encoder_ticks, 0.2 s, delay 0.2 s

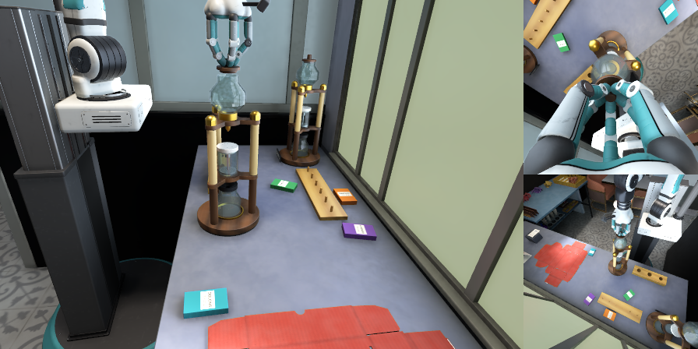R joints 30 -6 113 0 73 159, 407 -200 462, 0 0 -100, -99 17 0, 12, tips 0 -13 147, 13 -4 147, 8 11 147, -8 11 147, -13 -5 146. Torso joints 732. Base. Camera 326 -981 531, 20 88 -43, 98 -20 4
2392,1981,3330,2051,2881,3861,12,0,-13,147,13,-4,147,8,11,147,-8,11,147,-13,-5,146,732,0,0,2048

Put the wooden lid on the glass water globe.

2389,1980,3345,2051,2868,3863,0,0,-2,140,-2,2,138,-1,-3,137,1,-1,137,0,-1,137,732,0,0,2048
